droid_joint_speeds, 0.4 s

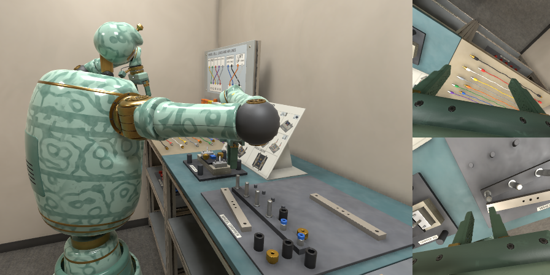R joints 110 74 -92 133 -121 114 52, 378 -303 104, 0 0 -100, -52 -86 0, 29. L joints 156 69 -107 127 158 -123 101, 379 299 273, 21 0 -98, 0 100 -1, 110. Torso joints 249. Base. Camera -214 -864 388, 63 74 -24, 76 -65 0

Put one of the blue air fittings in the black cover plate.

[0.02, 0.76, 0.01, -0.07, -0.14, 0.14, -1.52, 0.76, 0.00, 0.00, 0.00, 0.00, 0.00, 0.00, 0.00, 0.00, 0.000, 0.000, 0.000, 0.000]
